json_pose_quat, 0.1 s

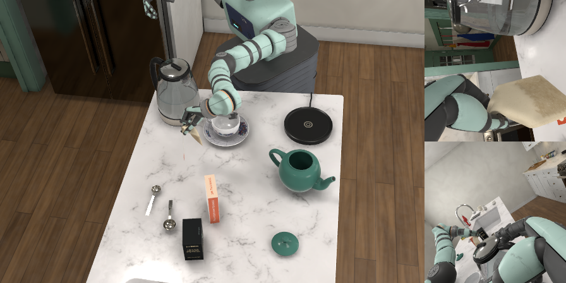R 441 -54 318, -32 93 -17, 95 31 -4, 81, tips 13 -10 103, 18 89 104, 3 90 105. L 655 407 185, 65 6 -75, -10 100 0, 0, tips 12 -36 105, 13 -47 106, 5 -38 53. Camera 1218 1508 1540, -34 -56 -75, -82 57 -5
{"right": {"position": [0.441, -0.054, 0.318], "rotation": [0.530, -0.460, -0.613, -0.363], "gripper": 0.081, "thumb": [0.013, -0.010, 0.103], "index": [0.018, 0.089, 0.104], "middle": [0.003, 0.090, 0.105]}, "left": {"position": [0.655, 0.407, 0.185], "rotation": [0.350, -0.046, 0.935, 0.016], "gripper": 0.000, "thumb": [0.012, -0.036, 0.105], "index": [0.013, -0.047, 0.106], "middle": [0.005, -0.038, 0.053]}}

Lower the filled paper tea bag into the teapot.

{"right": {"position": [0.441, -0.055, 0.318]}, "left": {"position": [0.627, 0.445, 0.201], "rotation": [0.343, -0.085, 0.935, 0.029], "thumb": [0.013, -0.051, 0.100], "index": [0.016, -0.030, 0.100]}}
